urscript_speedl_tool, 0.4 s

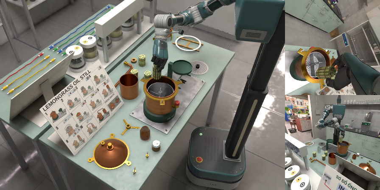R 66 960 1102, -30 95 -4, 18 1 -98, 26, tips 15 18 124, 14 74 125, 6 45 63, -10 42 56, -22 42 51. Base. Camera 1250, -1 73 69, 100 1 0

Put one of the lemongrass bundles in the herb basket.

speedl(in_tool([-0.033, 0.111, 0.109, -0.03, 0.01, -0.04]), a=5)
rq_move(226)
set_thumb([0.000, 0.000, 0.000])
set_index([0.000, 0.000, 0.000])
set_middle([0.000, 0.000, 0.000])
set_ring([0.000, 0.000, 0.000])
set_little([0.000, 0.000, 0.000])
set_base([0.000, 0.000, 0.000])
